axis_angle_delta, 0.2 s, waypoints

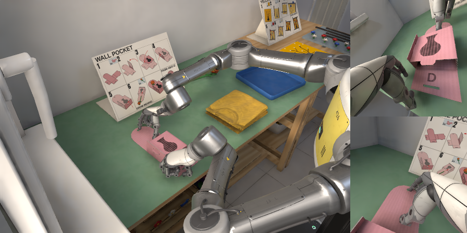R 766 -45 18, 15 31 -94, 88 -47 -2, 49, tips 11 6 134, 16 96 135, 6 47 81, -11 43 71. L 578 127 11, 0 0 -100, -97 -23 0, 27, tips 15 -21 122, 17 -81 123, 6 -47 81, -11 -43 72. Base. Camera 380 790 858, 23 -74 -64, -95 -31 2

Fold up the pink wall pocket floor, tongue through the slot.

right position: 0.0 0.0 -1.4; rotation: -0.70 -0.71 -0.04 1.0; gripper: 5.4; thumb: -0.1 -0.4 0.0; index: 0.0 0.2 0.1; middle: 0.0 0.0 0.0; ring: 0.0 0.0 0.0
left position: 0.2 0.0 -0.4; rotation: 0.00 1.00 0.09 0.1; gripper: 2.7; thumb: 0.0 0.0 0.0; index: -0.1 0.0 0.0; middle: 0.0 0.1 -0.1; ring: 0.0 0.0 0.0
base: 0.0 0.0 0.0
